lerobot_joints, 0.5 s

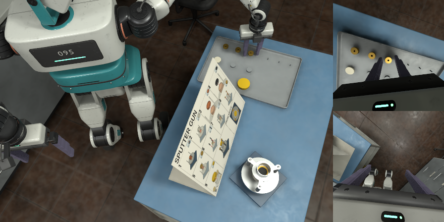R joints 117 24 -93 92 -65 97 -111, 433 -79 358, 0 0 -100, 0 -100 0, 128. L joints 78 137 -125 86 -75 49 116, -65 673 22, 0 0 -100, 8 100 0, 45. Torso joints 336. Base. Camera 726 337 1127, -44 -6 -89, 9 99 -12
{"right_j1.pos": 116.7, "right_j2.pos": 24.2, "right_j3.pos": -92.7, "right_j4.pos": 92.3, "right_j5.pos": -65.3, "right_j6.pos": 97.2, "right_j7.pos": -110.9, "right_grip.pos": 100, "left_j1.pos": 78.1, "left_j2.pos": 137.2, "left_j3.pos": -124.6, "left_j4.pos": 86.0, "left_j5.pos": -74.9, "left_j6.pos": 48.5, "left_j7.pos": 115.7, "left_grip.pos": 35, "t1.pos": 336.2, "forward.pos": 0.0, "left.pos": 0.0, "turn_left.pos": 0.0}

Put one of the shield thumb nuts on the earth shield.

{"right_j1.pos": 116.7, "right_j2.pos": 24.2, "right_j3.pos": -92.7, "right_j4.pos": 92.3, "right_j5.pos": -65.3, "right_j6.pos": 97.2, "right_j7.pos": -110.9, "right_grip.pos": 100, "left_j1.pos": 78.1, "left_j2.pos": 137.2, "left_j3.pos": -124.6, "left_j4.pos": 86.0, "left_j5.pos": -74.9, "left_j6.pos": 48.5, "left_j7.pos": 115.7, "left_grip.pos": 0, "t1.pos": 336.2, "forward.pos": 0.0, "left.pos": 0.0, "turn_left.pos": 0.0}
